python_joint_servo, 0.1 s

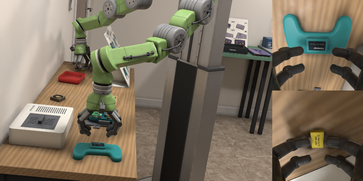R joints 81 12 41 17 147 100 -131, 136 -612 809, -7 20 -98, -94 -33 0, 24, tips 18 -20 131, 18 20 130, -18 20 130, -18 -20 131. L joints 9 22 19 46 148 106 -74, 575 268 858, -2 -2 -100, 85 -52 0, 48, tips 18 32 131, 18 -32 131, -18 -32 131, -18 32 131. Torso joints 838. Base. Camera 1200 1224 1380, -59 -75 -30, -80 59 11
right.servo_j([1.418, 0.214, 0.723, 0.301, 2.567, 1.740, -2.284])
right.gripper.move(0.024)
right.move_thumb(0.018, -0.020, 0.131)
right.move_index(0.018, 0.020, 0.130)
right.move_middle(-0.018, 0.020, 0.130)
right.move_ring(-0.018, -0.020, 0.131)
left.servo_j([0.154, 0.381, 0.333, 0.795, 2.575, 1.849, -1.290])
left.gripper.move(0.048)
left.move_thumb(0.018, 0.032, 0.131)
left.move_index(0.018, -0.032, 0.131)
left.move_middle(-0.018, -0.032, 0.131)
left.move_ring(-0.018, 0.032, 0.131)
torso.move(0.838)
base.move(0.000, 0.000, 0.000)

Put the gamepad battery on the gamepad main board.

right.servo_j([1.418, 0.217, 0.719, 0.300, 2.568, 1.737, -2.283])
left.servo_j([0.161, 0.407, 0.315, 0.772, 2.581, 1.821, -1.307])
left.gripper.move(0.049)
left.move_index(0.018, -0.032, 0.132)
left.move_middle(-0.018, -0.033, 0.131)
left.move_ring(-0.018, 0.033, 0.132)
